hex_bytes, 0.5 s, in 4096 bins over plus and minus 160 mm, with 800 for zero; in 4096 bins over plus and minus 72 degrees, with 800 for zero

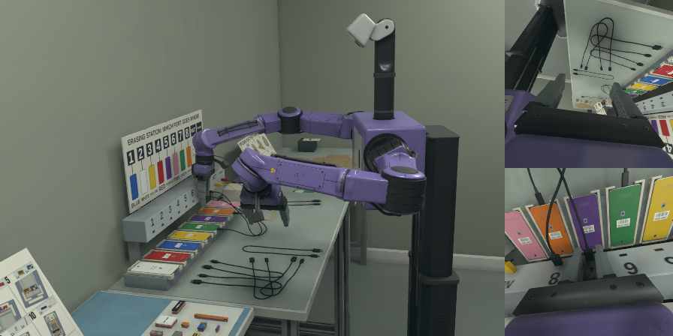R -211 546 1822, -10 99 3, -29 0 -96, 26. L 21 450 1247, 17 82 55, -96 0 29, 84. Base. Camera 691, -1 24 97, 100 5 0

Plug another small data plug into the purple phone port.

94C8036917E080F6FC93B8008008008008008001B4800800800
